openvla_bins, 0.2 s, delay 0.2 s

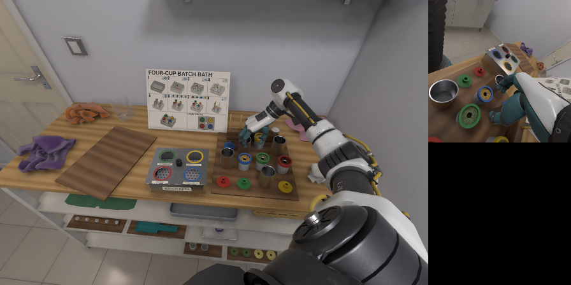R 155 0 788, -4 71 70, -98 12 -18, 54, tips 15 12 124, 24 81 125, 6 81 125, -10 40 66, -21 39 60. Base. Head -37 45. Camera 695, 0 -71 -70

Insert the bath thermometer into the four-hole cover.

128 128 127 128 128 128 144 128 128 128 128 128 128 128 128 128 128 128 128 128 128 128 123 119 130 128 128
